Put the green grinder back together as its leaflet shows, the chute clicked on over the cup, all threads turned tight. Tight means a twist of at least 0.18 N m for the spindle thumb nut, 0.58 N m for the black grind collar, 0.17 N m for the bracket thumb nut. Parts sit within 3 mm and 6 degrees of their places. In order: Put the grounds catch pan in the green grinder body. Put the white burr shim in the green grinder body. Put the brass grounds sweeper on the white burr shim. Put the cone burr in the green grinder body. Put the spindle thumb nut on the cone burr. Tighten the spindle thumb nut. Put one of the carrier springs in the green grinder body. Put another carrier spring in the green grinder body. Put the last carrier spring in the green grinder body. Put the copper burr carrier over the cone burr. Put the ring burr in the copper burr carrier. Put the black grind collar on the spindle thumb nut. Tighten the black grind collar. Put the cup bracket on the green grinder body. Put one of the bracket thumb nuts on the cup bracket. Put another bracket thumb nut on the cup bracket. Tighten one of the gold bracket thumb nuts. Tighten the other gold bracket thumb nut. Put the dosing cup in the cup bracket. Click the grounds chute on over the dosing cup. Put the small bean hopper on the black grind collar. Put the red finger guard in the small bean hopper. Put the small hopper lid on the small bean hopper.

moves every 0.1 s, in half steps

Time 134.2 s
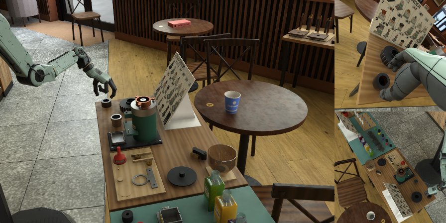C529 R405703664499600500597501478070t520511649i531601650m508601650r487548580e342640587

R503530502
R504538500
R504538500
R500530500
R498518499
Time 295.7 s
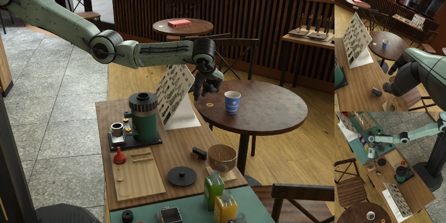C529 R527643535477596513564504577015t520532648i520580650m507553589r487548580e442590526

R496488502
R496498502
R499510502i500501500
hold
hold
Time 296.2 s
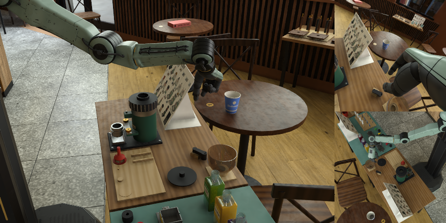C529 R526643536477596514564504577015t520532648i521580650m507553589r487548580e441591526

R500500500
hold
R498500499
hold
R501502498
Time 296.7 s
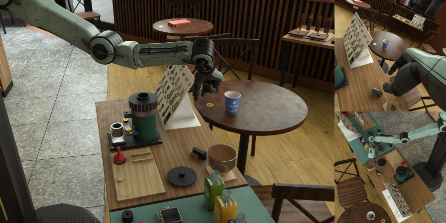C529 R526643536477596513564504577015t520532648i521580650m507553589r487548580e441591526

R500508500e503506499
R499518502e502518501
R499528502e502530501
R500536500e502536501
R500544500e500538500
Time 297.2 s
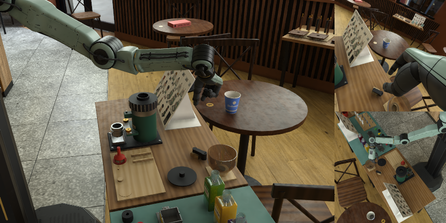C529 R526649536477596513564504577015t520532648i521580650m507553589r487548580e441597526

R500546500e500536500
R500540500e502534501
R500534500e502534501
R500532500e502534501
R500532500e500534500
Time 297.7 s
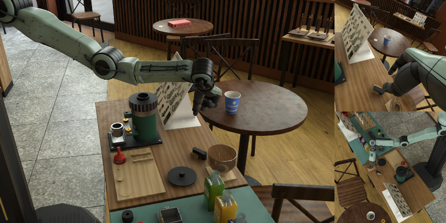C529 R526660536477596514564504577015t520532648i521580650m507553589r487548580e441606526

R500534500e502534501
R500534500e502534501
R500534500e502536501
R499536502e502538501
R499536502e500536500
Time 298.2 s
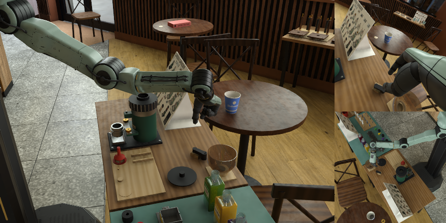C529 R526670536477596513564504577015t520532648i521580650m507553589r487548580e441616526

R500532500e502532501
R500530500e503532499
R500532500e503534499
R500536500e500536500
R500536500e500536500
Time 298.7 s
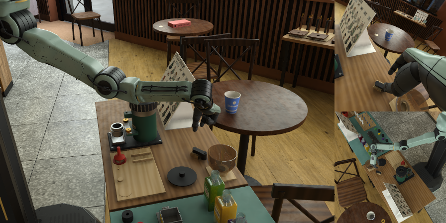C529 R526679536477596514564504577015t520532648i521580650m507553589r487548580e441625526

R500534500e500536500
R500534500e502536501
R500536500e502536501
R500536500e500536500
R500536500e500536500
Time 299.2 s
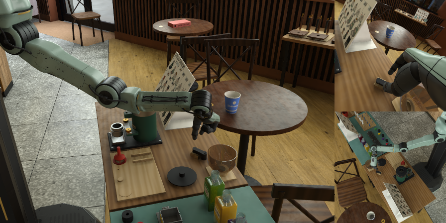C529 R526689536477596513564504577015t520532648i521580650m507553589r487548580e441635526

R499534502e500536500
R499534502e500534500
R500532500e502532501
R498532499e501534498
R498532499e501534498
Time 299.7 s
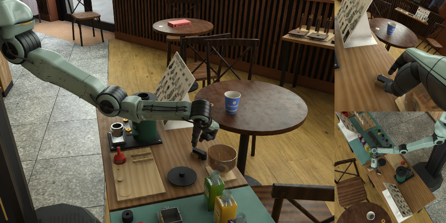C529 R526699536477596513564504577015t520532648i521580650m507553589r487548580e441645526

R500528500e503532499
R500518500e503530499
Re503520499
R499502502
hold
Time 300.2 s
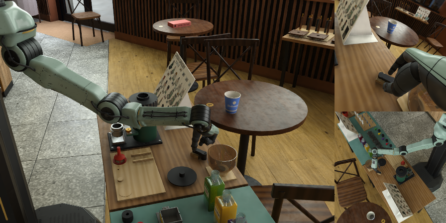C529 R526703536477596513564504577015t520532648i521580650m507553589r487548580e441651526

hold
hold
R498510515
R496520530
R497532533
R499540522
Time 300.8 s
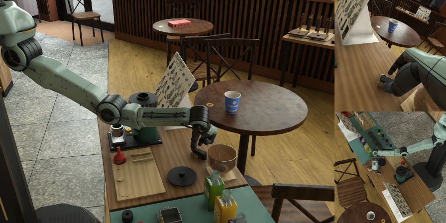C529 R526707541477596513564504577015t520532648i521580650m507553589r487548580e440654529

R499534511
R498522503
R500510500
hold
hold
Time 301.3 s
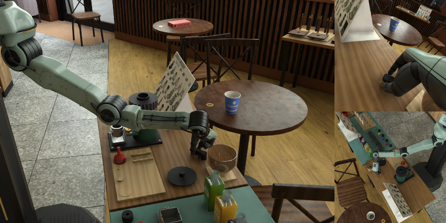C529 R526712542477596514564504577015t520532648i521580650m507553589r487548580e440655530

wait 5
Rt500503500i500498500
Rt500504500i500497500
Rt500504500
Rt500504500i500497500m500500501
Rt500503500i500497500
